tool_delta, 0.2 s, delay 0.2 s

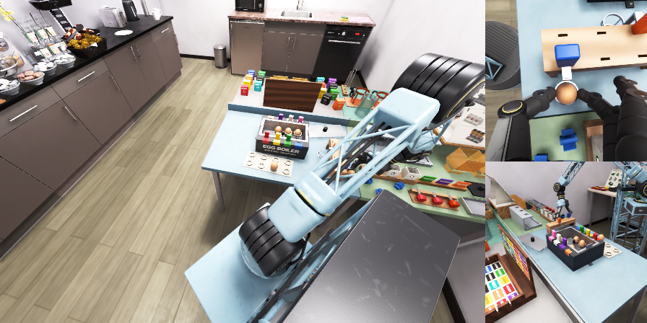R 586 768 556, -40 89 19, 37 -3 93, 37, tips 0 -30 175, 30 95 177, 0 30 178, -30 106 171. Camera 1583, 0 77 64, 100 0 0

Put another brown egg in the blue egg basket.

R508501485499500501503t500498500i500500500m500500500r500501500
